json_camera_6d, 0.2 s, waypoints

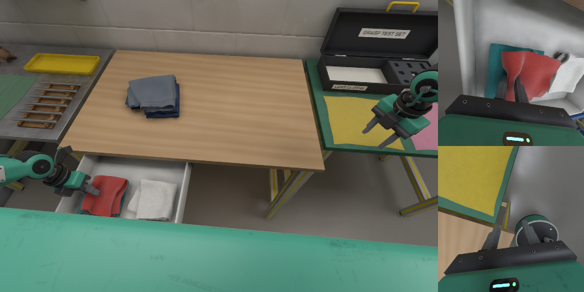R 467 -26 618, -1 53 84, 42 77 -48, 50. L -442 163 724, 29 54 79, 95 -8 -29, 16. Base. Head 5 57. Camera 1438, 0 -54 -84
{"right": {"position": [0.467, -0.026, 0.618], "rotation": [0.906, -0.354, 0.232, 0.424, 0.767, -0.482], "gripper": 0.050}, "left": {"position": [-0.442, 0.163, 0.724], "rotation": [0.094, -0.837, 0.539, 0.952, -0.083, -0.294], "gripper": 0.016}, "base": [0.000, 0.000, 0.000], "head": [0.086, 0.996]}

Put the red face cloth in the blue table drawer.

{"right": {"position": [0.467, -0.026, 0.618], "rotation": [0.906, -0.354, 0.233, 0.423, 0.767, -0.481], "gripper": 0.050}, "left": {"position": [-0.449, 0.165, 0.730], "rotation": [0.094, -0.835, 0.542, 0.960, -0.068, -0.272], "gripper": 0.009}, "base": [0.000, 0.000, 0.000], "head": [0.086, 0.995]}
